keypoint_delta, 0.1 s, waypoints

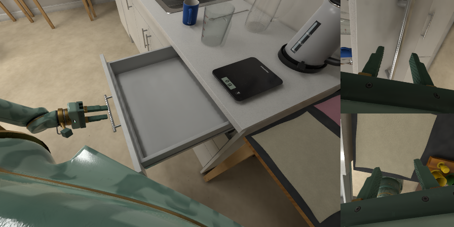R 449 250 99, 1 100 1, 77 0 -63, 61. L -274 509 321, 84 37 39, -34 93 -15, 49. Base. Head 25 58. Camera 1322, 0 85 53, 100 0 0

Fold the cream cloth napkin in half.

R501500500 L487491493499501500499501500 B500500500
